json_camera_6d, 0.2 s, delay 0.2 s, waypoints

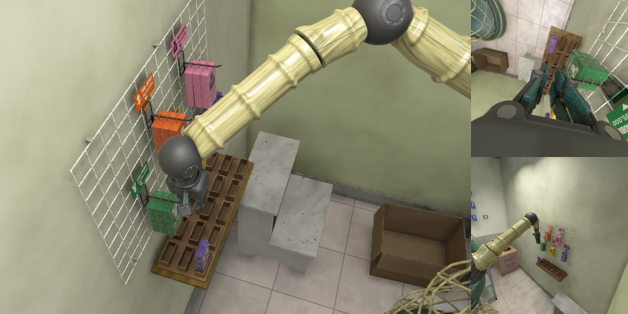R -98 109 1081, 5 47 88, -95 -25 19, 14. Base. Camera 1301, 0 -63 -78
{"arm": {"position": [-0.098, 0.109, 1.081], "rotation": [-0.308, 0.847, -0.434, -0.950, -0.250, 0.187], "gripper": 0.014}, "base": [0.000, 0.000, 0.000]}

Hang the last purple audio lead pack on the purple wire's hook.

{"arm": {"position": [-0.068, 0.165, 1.151], "rotation": [-0.311, 0.760, -0.572, -0.951, -0.245, 0.192], "gripper": 0.038}, "base": [0.000, 0.000, 0.000]}
